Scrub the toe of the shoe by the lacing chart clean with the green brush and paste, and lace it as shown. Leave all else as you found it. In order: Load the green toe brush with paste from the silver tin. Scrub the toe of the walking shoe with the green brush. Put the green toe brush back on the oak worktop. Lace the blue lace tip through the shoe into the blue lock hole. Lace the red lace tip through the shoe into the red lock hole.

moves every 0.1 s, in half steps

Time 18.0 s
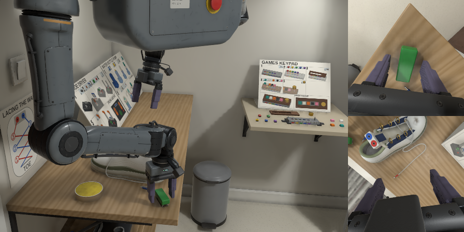C521 R474606552482597481427500568094e556519573 L493660478500600501408500461060e439576411

hold
L500500500500500500460
L500500500500500500460
hold
hold
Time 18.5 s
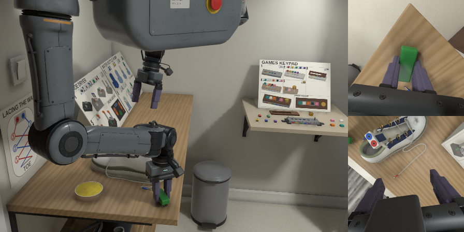C521 R474606552482597481427500568094e556519573 L493660478500600501408500461027e439576411

L500488500500504500500
L500470500500508500500
L490452502499516501500
L477442504499524501500
R500500500 L455450507500528500500
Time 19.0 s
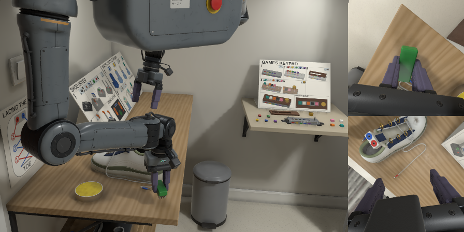C521 R474606552482597481427500568094e556519573 L491650478500600501404500472027e434576410

L428466509499530499500
L408486510497532500500
L400500513500532500500
L397504516501530501500
L396506514501530501500
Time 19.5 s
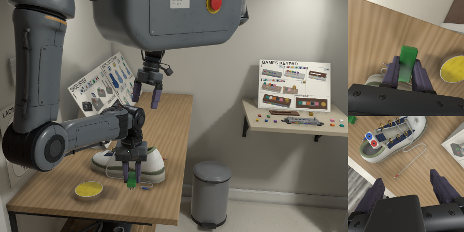C521 R474606552482596481427500568094e556519573 L467646481500600500400500502027e432574400

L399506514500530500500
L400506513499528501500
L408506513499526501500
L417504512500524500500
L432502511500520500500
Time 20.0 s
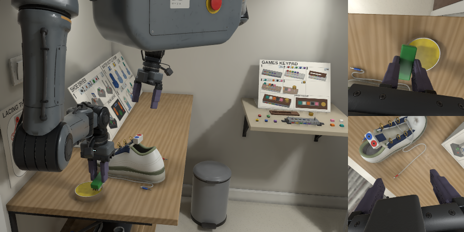C521 R474606552482596481427500568094e556519573 L440647485501600500404501528027e437574398

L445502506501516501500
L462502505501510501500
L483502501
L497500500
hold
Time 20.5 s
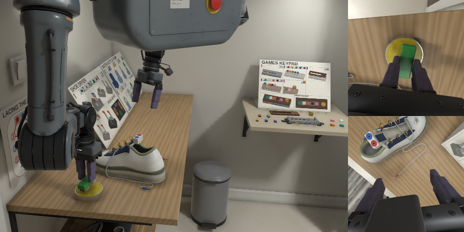C521 R474606552482597481427500568094e556519573 L432648486500600500407500536027e438574399

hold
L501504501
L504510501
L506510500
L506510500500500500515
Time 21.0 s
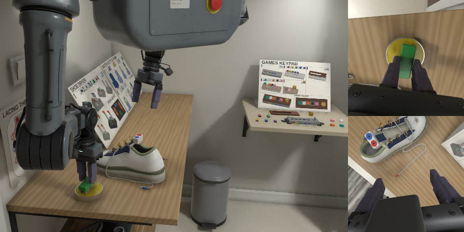C521 R474606552482597481427500568094e556519573 L433649486500600500407500536027e437574399

hold
hold
hold
hold
hold
